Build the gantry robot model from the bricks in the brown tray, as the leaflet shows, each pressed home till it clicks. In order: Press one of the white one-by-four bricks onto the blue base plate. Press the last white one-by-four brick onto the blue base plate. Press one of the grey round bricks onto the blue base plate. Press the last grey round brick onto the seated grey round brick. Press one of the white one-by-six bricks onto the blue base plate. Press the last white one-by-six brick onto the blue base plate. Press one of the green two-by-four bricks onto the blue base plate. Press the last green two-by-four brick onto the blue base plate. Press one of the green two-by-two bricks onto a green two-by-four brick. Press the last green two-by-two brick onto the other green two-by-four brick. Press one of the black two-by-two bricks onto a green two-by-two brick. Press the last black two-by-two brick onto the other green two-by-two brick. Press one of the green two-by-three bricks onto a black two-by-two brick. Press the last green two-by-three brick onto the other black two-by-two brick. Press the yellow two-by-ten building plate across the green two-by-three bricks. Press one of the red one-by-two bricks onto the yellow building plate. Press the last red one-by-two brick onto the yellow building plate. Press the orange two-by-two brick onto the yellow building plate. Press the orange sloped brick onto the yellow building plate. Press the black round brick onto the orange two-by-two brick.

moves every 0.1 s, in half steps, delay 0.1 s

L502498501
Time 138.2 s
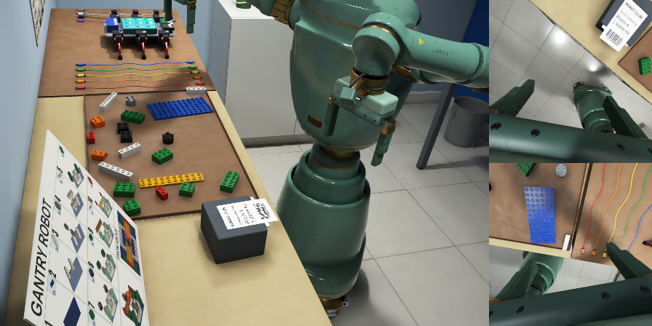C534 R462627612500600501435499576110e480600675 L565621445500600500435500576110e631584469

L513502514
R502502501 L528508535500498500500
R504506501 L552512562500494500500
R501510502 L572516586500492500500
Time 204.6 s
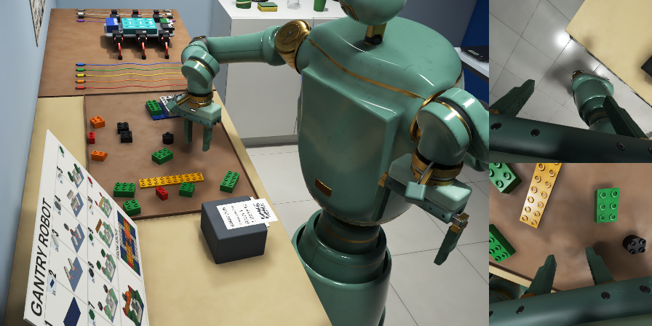C534 R490673512499600501411499546047e480638580 L580629392501600500434501575110e649596382

R587502406498472498500e469524372
R581502417498474500500e482518381
R565500437498480498500e494512403
R542500459500488498500
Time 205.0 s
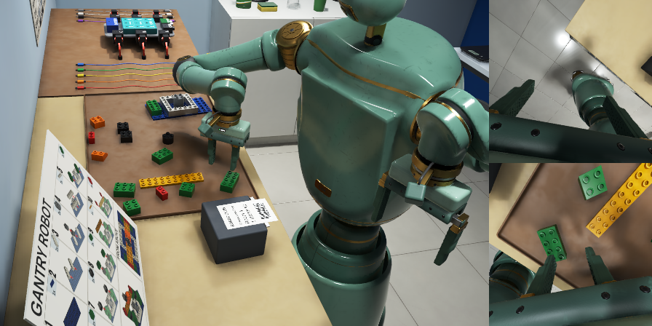C534 R505674496499600500405499530047e475641560 L580629392501600500434501575110e649596382

R522502482
hold
hold
hold
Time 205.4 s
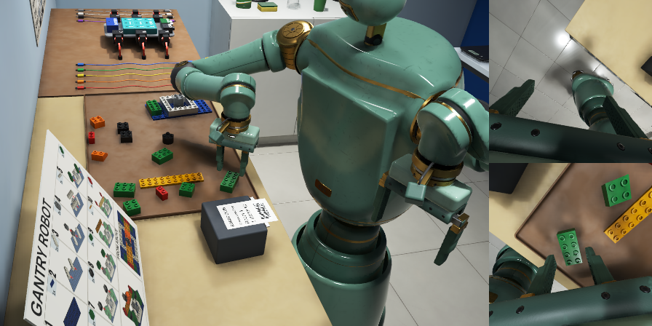C534 R509674492499600501404499527047e475641551 L580629392500600500434500575110e649596382

R500514500498498500500
R498530498498496500500e508518512
R500534500
R500528500
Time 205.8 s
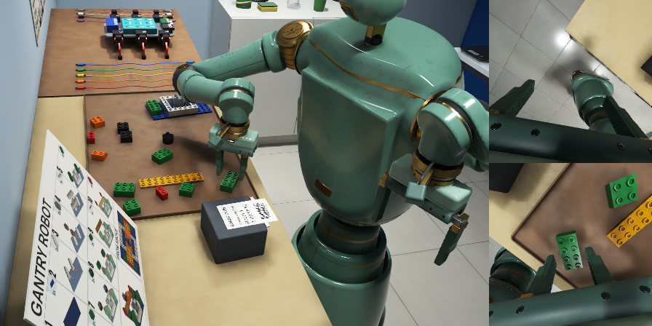C534 R508678492500600500403500525047e476643552 L580629392500600500434500575110e649596382

R500518500
R500508500
hold
hold
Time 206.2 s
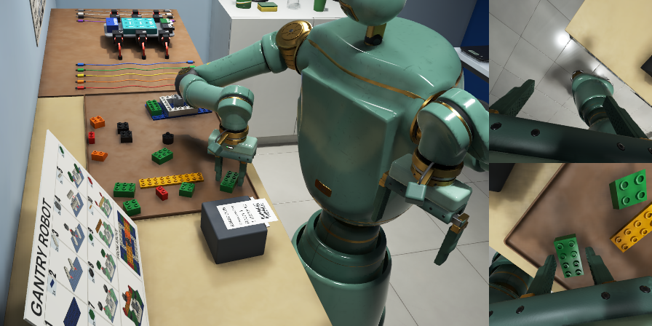C534 R508682492500600500403500525047e478647553 L580629392500600500434500575110e649596382

R502500500500500500460
R502500500500500500460
R500500500500500500463
hold
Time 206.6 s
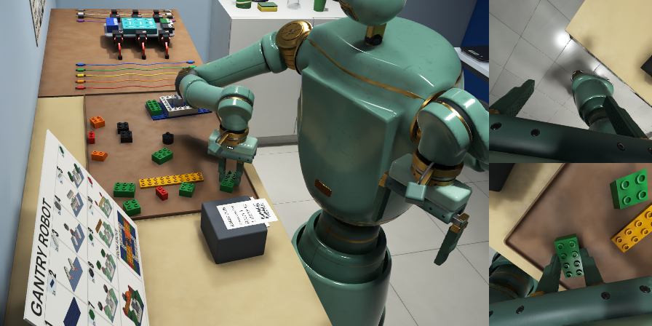C534 R509682491500600500403500525031e478647553 L580629392500600500434500575110e649596382

hold
hold
R479480523500496500500
R456464549500490500500
R435468577500484500500e504474600
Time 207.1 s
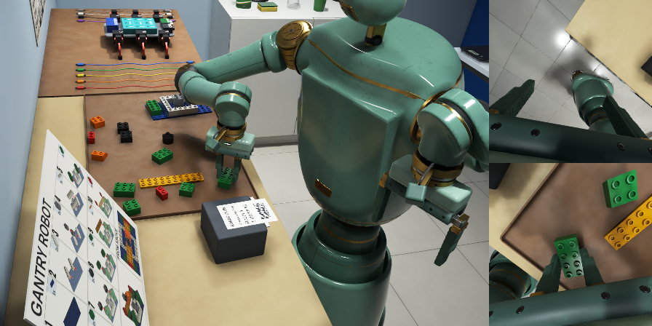C534 R505679495500600500403500523031e477645556 L580629391500600500434500575110e649596382

R423480597500480500500e523482626
R419486609500478500500e539474640
R428486615502476502500e548460633
R437486616502476502500e555442628
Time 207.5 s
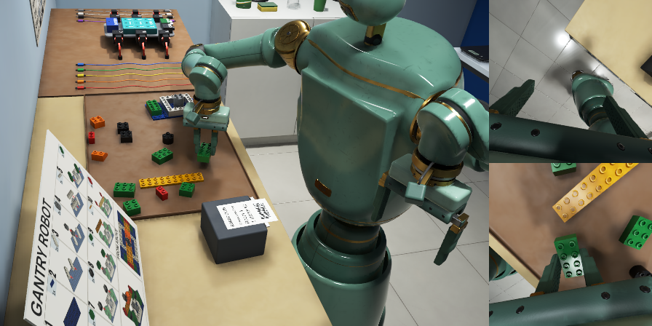C534 R489675515501600499400501508031e481640581 L580629392500600500434500575110e649596382

R448488616502478502500e561412621
R462488603502482502500
R476488583502482502500e546324568
R481488570500482502500e545314533
